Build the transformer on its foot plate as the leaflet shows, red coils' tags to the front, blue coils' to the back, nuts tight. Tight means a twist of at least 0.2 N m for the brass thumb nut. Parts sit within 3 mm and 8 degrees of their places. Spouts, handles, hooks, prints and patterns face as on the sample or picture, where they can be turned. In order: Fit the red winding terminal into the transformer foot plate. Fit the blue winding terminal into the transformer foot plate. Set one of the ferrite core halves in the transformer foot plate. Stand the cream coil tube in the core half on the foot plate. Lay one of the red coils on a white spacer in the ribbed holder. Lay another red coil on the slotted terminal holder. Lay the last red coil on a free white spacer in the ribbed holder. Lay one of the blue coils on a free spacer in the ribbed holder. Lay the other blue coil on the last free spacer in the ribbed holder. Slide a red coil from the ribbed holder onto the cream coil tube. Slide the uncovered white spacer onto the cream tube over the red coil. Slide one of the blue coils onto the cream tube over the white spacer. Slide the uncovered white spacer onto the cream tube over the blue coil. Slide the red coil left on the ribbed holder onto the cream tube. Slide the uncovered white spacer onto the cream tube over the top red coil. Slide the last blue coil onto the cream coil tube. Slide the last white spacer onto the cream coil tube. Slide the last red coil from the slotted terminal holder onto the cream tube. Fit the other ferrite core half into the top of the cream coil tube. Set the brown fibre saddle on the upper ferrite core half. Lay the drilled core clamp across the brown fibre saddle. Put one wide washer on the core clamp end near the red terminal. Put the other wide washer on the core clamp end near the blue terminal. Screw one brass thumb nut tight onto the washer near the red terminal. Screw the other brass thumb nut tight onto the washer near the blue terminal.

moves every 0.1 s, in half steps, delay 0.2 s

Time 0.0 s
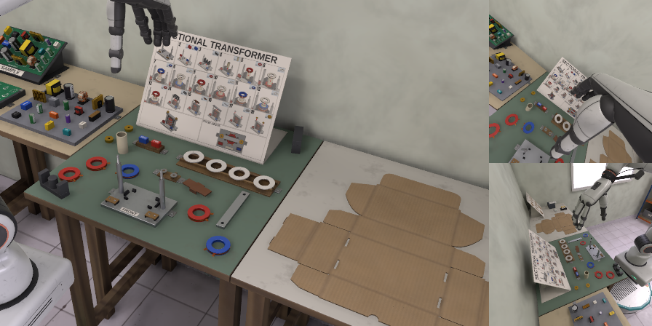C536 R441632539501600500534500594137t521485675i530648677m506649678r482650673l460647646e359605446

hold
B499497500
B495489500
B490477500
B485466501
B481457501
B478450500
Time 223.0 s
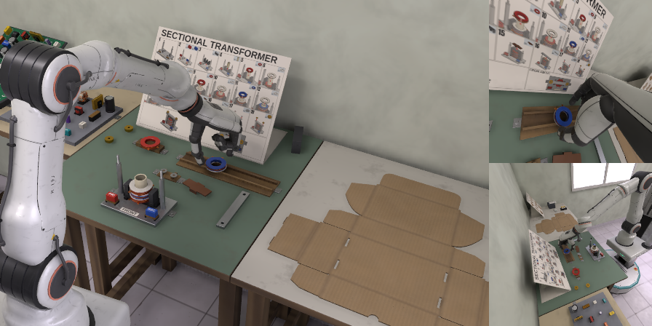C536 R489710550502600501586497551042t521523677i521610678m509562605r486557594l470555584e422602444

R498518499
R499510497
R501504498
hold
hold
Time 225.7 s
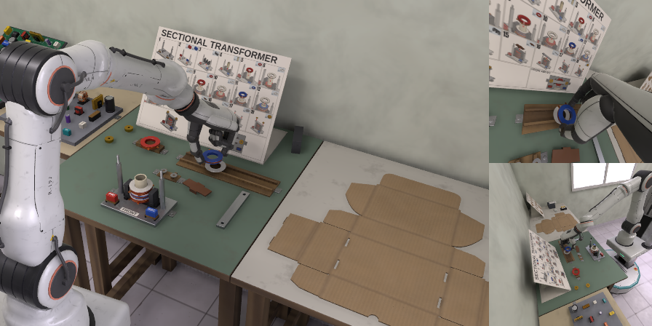C536 R484705547503600502587497549030t522531677i521601678m509563590r486560580l469559573e419600438

R428476438497520501500
R428478438497518501500
R428478438497518501500
R428478436497518503500
R428478438497518503500
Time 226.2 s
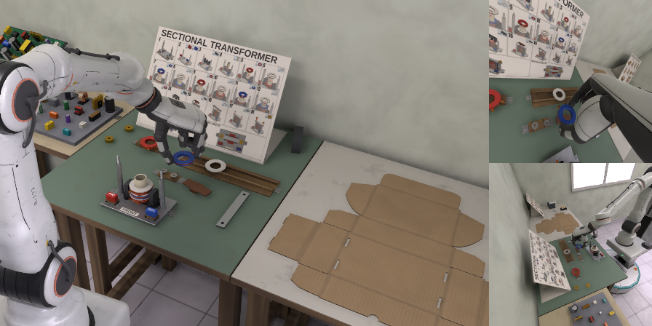C536 R465698530504600502594496533031t522531677i521601678m509564589r486561580l469559572e411599419

R430478438497518503500
R434480442497516503500
R447490454497514503500
R467508470497510503500
R484522485
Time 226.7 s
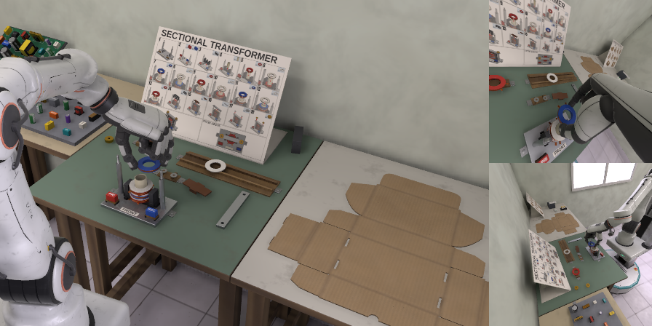C536 R447693515503600503598496518031t522531677i521601678m509564589r486561580l469559572e412600404

R493520495
R501512498
hold
hold
hold
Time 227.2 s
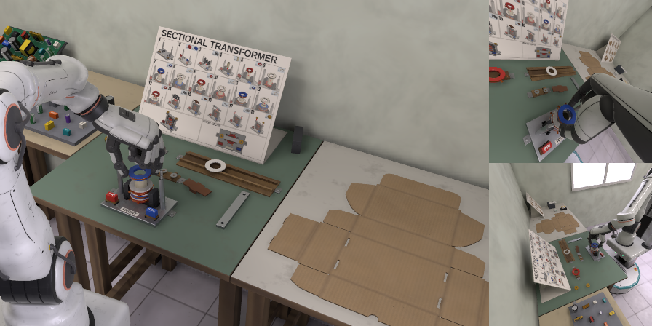C536 R445697513502600501599498516031t522531677i521601678m509564589r486561580l469559572e412600405

R500500500
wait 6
Rt499513497i502487497
hold
hold
R503504499498498499500
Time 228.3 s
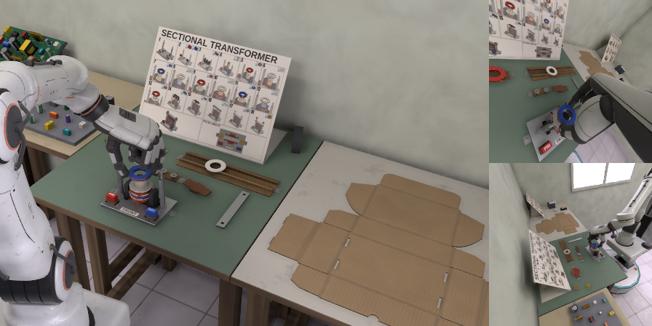C536 R444697513502600501599498516031t520531676i521601678m509564589r486561580l469559572e412600405

R501506496499494497500
R501508496
R501508498
R500510500
R501512498
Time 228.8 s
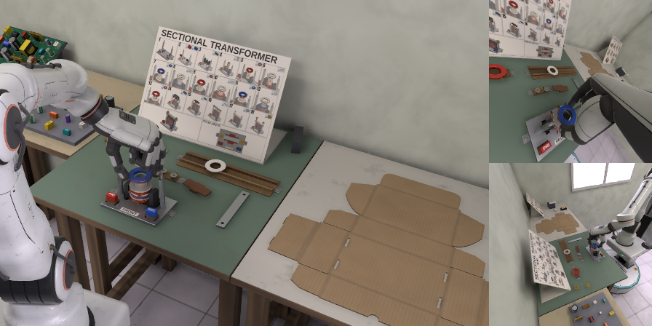C536 R445699513503600500598497519031t520531676i521601678m509564589r486561580l469559572e412600405

R501518498
R501522498
R500520500t501513498
R500514500
hold
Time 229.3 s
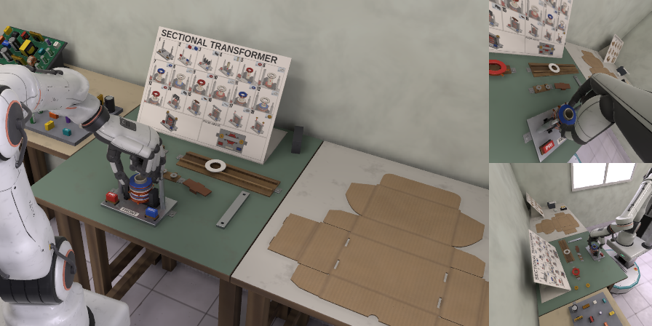C536 R445704513503600500598497518031t520531676i521601678m509564589r486561580l469559572e412600407

hold
Rt501510499i501490499
Rt500503500i500497500
Rt500499500i500501500
Rt500499500
Rt500498500i500502500
Rt500498500i500502500
Rt500496500i500504500
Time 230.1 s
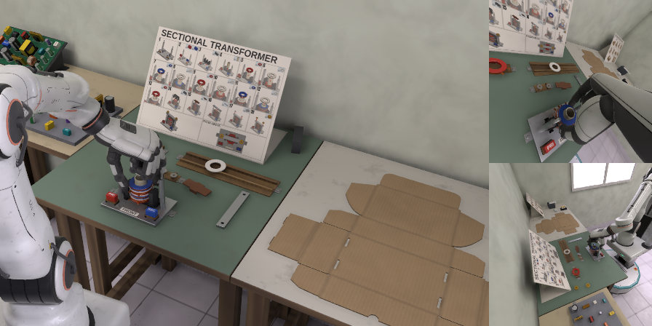C536 R445705513503600500598497519034t520528677i521604678m509564589r486561580l469559572e412600407

Rt500497500m500499503r500499502l500499502
Rt501498500m500499508r500500505
Rm500497511r500499506l501497507
Rm500498510r500499504l501498504
R500490500m499500508r500495506l501497505
R500478500m499501505r500497507l501498504
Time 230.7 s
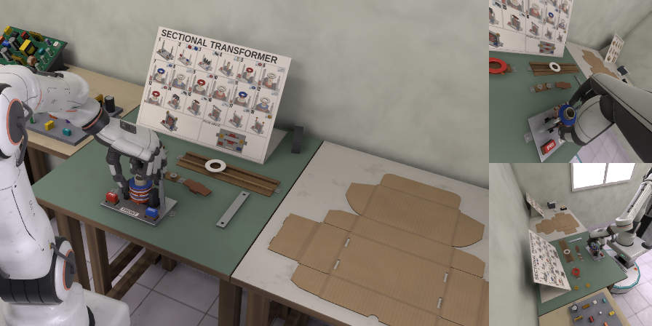C536 R445705513503600500598497519038t521525676i521607678m509561598r486560585l469557577e412600407

R503470499m500501503
R503470499500498500500m500500502r500500503l501500503
R500476500r500500502
R500482500l500501502
R500488500
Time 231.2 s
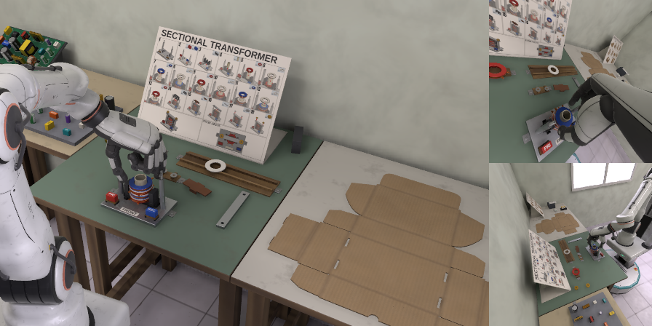C536 R445698513503600501598497519038t521525676i521608678m509562605r486557593l470554583e412601404

hold
R500498500
hold
R503498499
hold
R502496501
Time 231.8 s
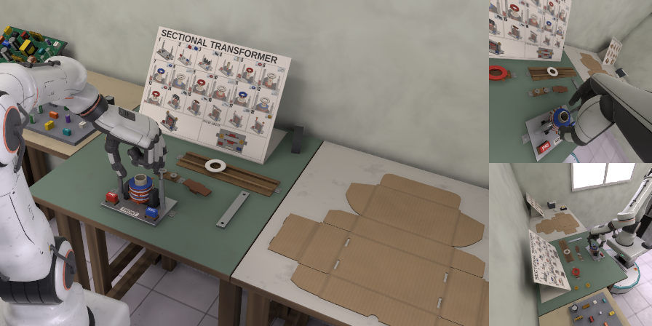C536 R445696513503600500598497519038t521525676i521608678m509562605r486557594l470555584e412601403

R505484504500498500500
R511474511498494499500t500498500i500502500
R532488528493484497500t500497500i500503500
R552510548488474498500
R561520558486470497500
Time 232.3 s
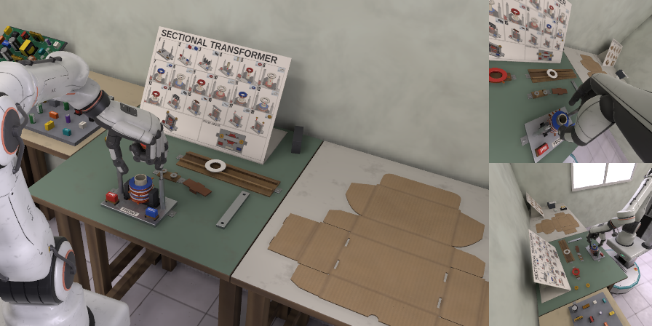C536 R447693515504600499597496523040t521524676i521608678m509562605r486557594l470555584e411600405

R565522560488468493500
R565522560488466491500
R565522560490466492500
R565522560491468490500
R565522560492466488500
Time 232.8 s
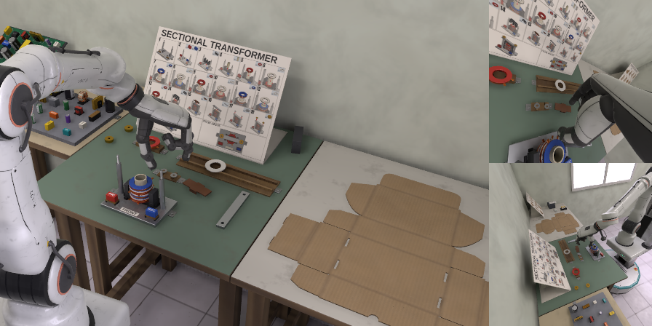C536 R464698530510599487586498551042t521523676i521610678m509562605r486557594l470555584e412599424

R563522559492466488500
R561520558494466489500
R557522552495470490500
R549522545495474490500
R530526527499482491500
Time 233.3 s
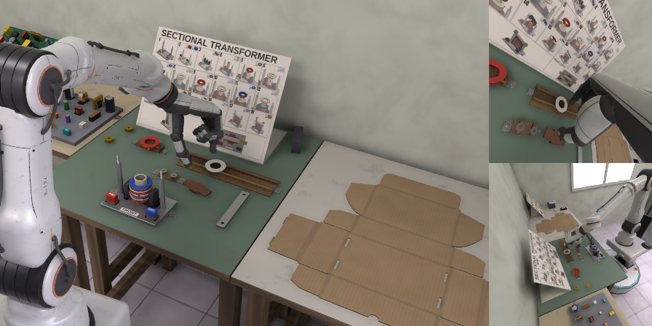C536 R482704546523595481566499575042t521523676i521610678m509562605r486557594l470555584e419601442

R513526511
R504522501
R501512498
R499504497
hold
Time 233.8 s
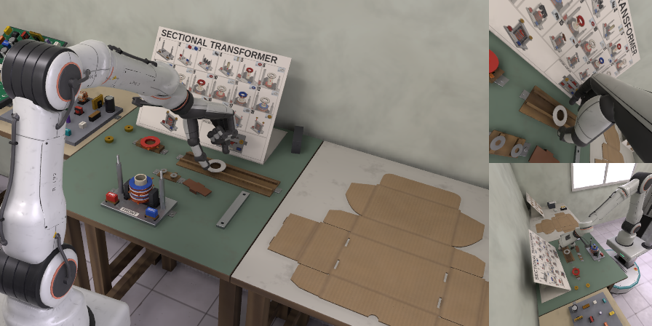C536 R489711551529594482558498582042t521523676i521610678m509562605r486557594l470555584e421603447

hold
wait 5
R499496497
hold
hold
hold
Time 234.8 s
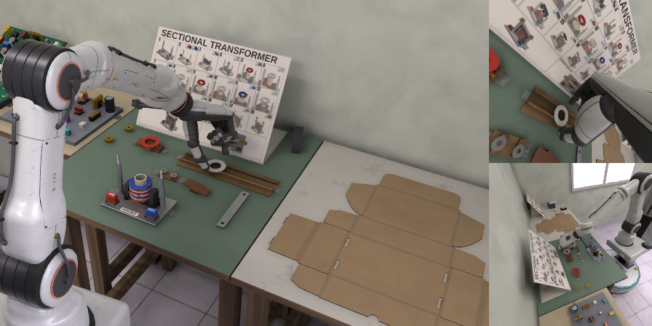C536 R488711551530594483557497582042t521523676i521610678m509562605r486557594l470555584e421603447

R499512497
R496526499499498502500
R498526499
R501518498
hold
